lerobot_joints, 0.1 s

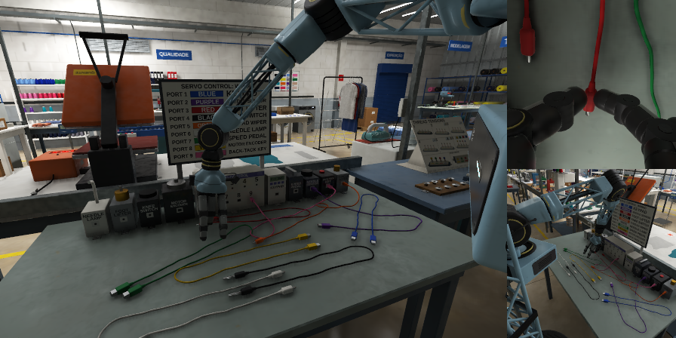R joints 34 73 40 90 -57 35 -122, 785 -47 50, 7 14 -99, -89 45 0, 6, tips 0 -17 175, 30 98 176, 0 12 177, -30 95 176. Torso joints 714. Camera 196 412 451, 61 -73 -30, -77 -64 -1
{"j1.pos": 34.0, "j2.pos": 72.9, "j3.pos": 39.9, "j4.pos": 89.9, "j5.pos": -57.1, "j6.pos": 34.9, "j7.pos": -122.3, "grip.pos": 4, "thumb_x.pos": 0.0, "thumb_y.pos": -16.7, "thumb_z.pos": 175.0, "index_x.pos": 30.3, "index_y.pos": 98.1, "index_z.pos": 175.5, "middle_x.pos": 0.0, "middle_y.pos": 12.2, "middle_z.pos": 177.1, "ring_x.pos": -30.3, "ring_y.pos": 95.5, "ring_z.pos": 176.2, "t1.pos": 713.9}

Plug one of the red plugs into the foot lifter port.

{"j1.pos": 30.4, "j2.pos": 72.9, "j3.pos": 40.8, "j4.pos": 88.6, "j5.pos": -56.6, "j6.pos": 36.3, "j7.pos": -122.1, "grip.pos": 0, "thumb_x.pos": 0.0, "thumb_y.pos": 9.1, "thumb_z.pos": 161.8, "index_x.pos": 30.3, "index_y.pos": 98.0, "index_z.pos": 175.6, "middle_x.pos": 0.0, "middle_y.pos": -26.0, "middle_z.pos": 153.8, "ring_x.pos": -30.3, "ring_y.pos": 95.3, "ring_z.pos": 176.3, "t1.pos": 713.6}
